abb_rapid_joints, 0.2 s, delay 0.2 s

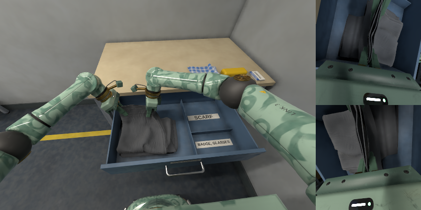R joints 85 7 -95 62 120 -86 -11, 528 6 767, -19 21 -96, 98 -1 -20, 6. L joints 62 30 -56 77 116 -99 -23, 535 120 786, -16 -52 -84, -98 0 18, 7. Torso joints 256. Base. Head -6 52. Camera 177 -7 1283, 62 -6 -79, -10 -100 0
T_ROB_R: MoveAbsJ [84.6,7.4,-94.8,61.7,120.4,-86.5,-11.4], vmax, fine, tool0;
T_ROB_R: g_MoveTo 6.5;
T_ROB_L: MoveAbsJ [61.6,29.7,-55.5,76.7,115.7,-98.6,-22.6], vmax, fine, tool0;
T_ROB_L: g_MoveTo 7.1;
Set_torso [255.7];
Set_base [0.0,0.0,0.0];
Set_head [-5.7,51.7];

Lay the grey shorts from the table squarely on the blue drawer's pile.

T_ROB_R: MoveAbsJ [83.0,5.2,-94.1,55.7,120.3,-86.9,-15.7], vmax, fine, tool0;
T_ROB_R: g_MoveTo 5.8;
T_ROB_L: MoveAbsJ [61.3,28.0,-55.3,72.5,114.7,-98.0,-25.2], vmax, fine, tool0;
T_ROB_L: g_MoveTo 5.5;
Set_base [0.0,-0.1,0.0];
